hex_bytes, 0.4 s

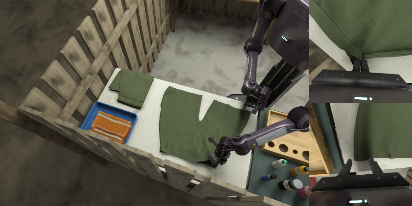R 499 1148 506, -1 100 0, -93 0 38, 54. L 245 1184 180, -13 94 -32, 90 24 36, 2. Base. Camera 1211, -8 89 45, 100 9 0

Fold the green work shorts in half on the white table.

7FB7D580F8128017D982E800800800800800800FFF800800800
